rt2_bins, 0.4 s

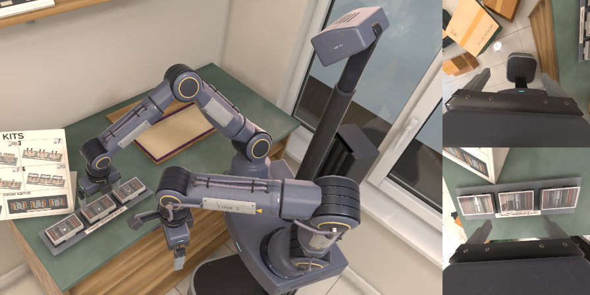R 574 -206 132, 5 -8 -100, -90 -43 -1, 107. L 430 118 318, 0 0 -100, 0 -100 0, 110. Base. Camera 574 553 1135, -33 -62 -71, -93 34 13

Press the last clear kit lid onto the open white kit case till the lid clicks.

0 135 104 134 115 86 147 138 128 128 128 128 128 128 0 128 128 128
